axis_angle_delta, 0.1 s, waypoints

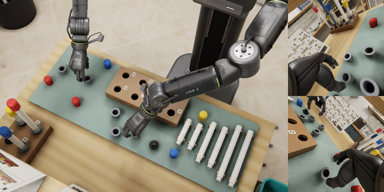R 530 -384 89, 0 0 -100, 96 27 0, 48, tips 13 9 105, 20 70 105, 5 69 105, -8 34 55, -18 32 50. L 655 -87 89, 0 0 -100, -88 47 0, 48, tips 13 -9 104, 20 -70 105, 5 -70 105, -8 -33 56, -18 -32 50. Base. Camera 996 155 1155, -40 -23 -89, -45 89 -3

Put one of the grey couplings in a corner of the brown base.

right position: 0.0 0.0 -2.8; rotation: 0.32 0.08 -0.94 0.4; gripper: 4.8; thumb: 0.0 0.0 0.0; index: 0.0 0.0 -0.1; middle: 0.0 0.1 0.0; ring: 0.0 -0.1 0.1; little: 0.1 0.0 0.0
left position: 0.0 0.1 -2.8; rotation: -0.15 -0.40 0.90 0.3; gripper: 4.8; thumb: 0.0 0.0 0.0; index: 0.0 0.0 -0.1; middle: 0.0 -0.1 0.0; ring: 0.0 0.0 0.0; little: 0.0 0.0 0.1
base: 0.0 0.0 0.0
